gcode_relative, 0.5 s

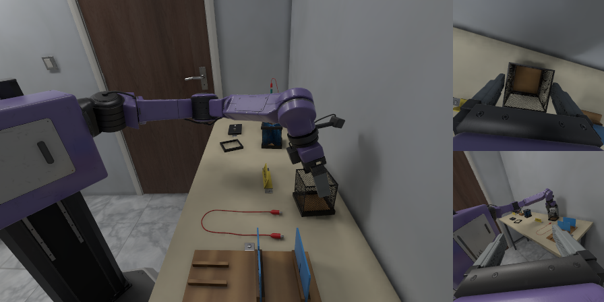R 352 -173 301, 2 100 -7, 100 -3 -4, 94. L 604 500 90, 24 21 -95, 65 -76 -1, 94. Base. Camera 749 7 444, -60 65 -47, 76 64 -9

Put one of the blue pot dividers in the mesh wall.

T2 G91 G1 X-0.3 Y-0.7 Z16.5 A0.0 B0.1 C-0.5 S93.8
